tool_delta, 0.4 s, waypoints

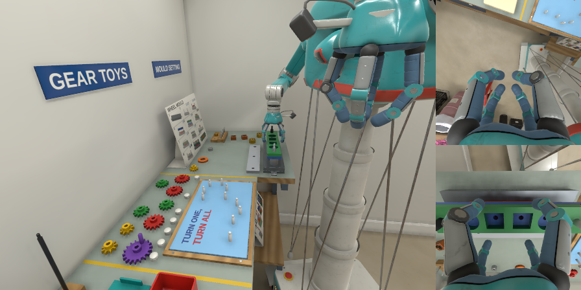R 243 366 964, 0 100 1, -83 1 -55, 99, tips 0 -57 123, 57 0 123, 0 55 123, -56 0 123. L 179 78 265, -1 100 0, -76 0 65, 21, tips 0 18 123, 18 0 123, 0 -17 123, -17 0 123. Base. Camera 477, -3 37 93, 100 7 0

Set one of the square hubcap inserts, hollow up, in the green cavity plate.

R498499494499501499497t500503500i497500500m500498500r502500500 L500500500500500500501t500500499i499500499m500500500r499500500 B499500501
